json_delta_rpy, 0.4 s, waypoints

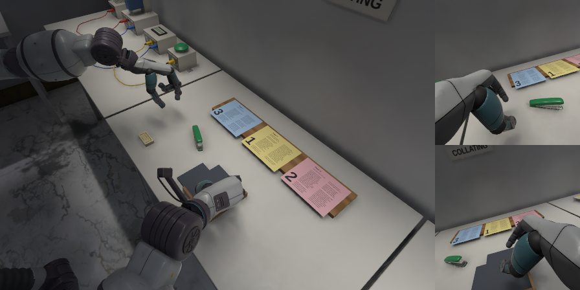R 596 -124 877, 31 63 -72, 90 -43 2, 21, tips 22 29 153, 22 86 155, 8 54 93. L 671 253 887, 4 -34 -94, -100 -4 -3, 25, tips 22 -27 153, 22 -89 154, 8 -55 93. Base. Camera 366 -424 1453, 41 53 -75, 79 -61 0

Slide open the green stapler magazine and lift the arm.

{"right": {"position": {"x": 47.8, "y": 147.3, "z": -45.0}, "rotation": {"roll": 10.6, "pitch": -2.0, "yaw": -6.0}, "thumb": {"thumb_x": 0.1, "thumb_y": -0.5, "thumb_z": -0.1}, "index": {"index_x": -0.1, "index_y": 0.3, "index_z": -0.1}, "middle": {"middle_x": 0.4, "middle_y": 0.0, "middle_z": 0.0}}, "left": {"position": {"x": 0.0, "y": 0.4, "z": 0.2}, "rotation": {"roll": -0.1, "pitch": 0.0, "yaw": 0.0}, "grip": 0.22, "thumb": {"thumb_x": -0.1, "thumb_y": 0.8, "thumb_z": 0.2}, "index": {"index_x": -0.1, "index_y": 0.5, "index_z": 0.0}, "middle": {"middle_x": 0.4, "middle_y": 0.0, "middle_z": 0.0}}, "base": {"forward": 0.1, "left": 0.0, "turn_left": 0.0}}
